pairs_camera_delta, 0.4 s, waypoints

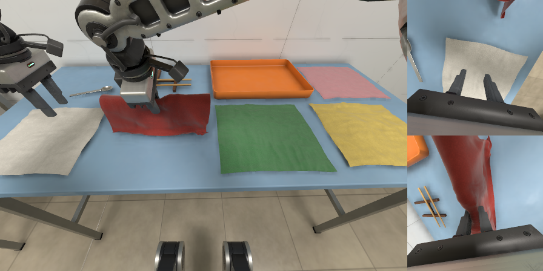R -124 -79 403, 0 37 93, 2 93 -37, 17. L -387 -78 409, 0 66 75, 2 75 -66, 41. Base. Head 0 49. Camera 345, 0 -66 -75

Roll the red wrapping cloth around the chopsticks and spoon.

R: position x=+0 y=+0 z=+0 grip=-2 | L: position x=+0 y=+1 z=+0 rotation rx=+0.1 ry=-0.1 rz=+0.0 | base forward=+0 left=+0 turn_left=+0.0 | head pan=-0.1 tilt=+0.0
